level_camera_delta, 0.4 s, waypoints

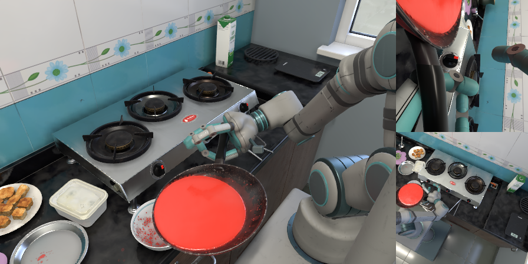R -2 540 633, -89 31 -32, -44 -77 47, 66, tips 0 14 151, 50 29 179, -50 29 179. Camera 696, 1 60 80, 100 -1 0

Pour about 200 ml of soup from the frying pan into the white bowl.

R501498500493500499505t500507494i499500500m500500500
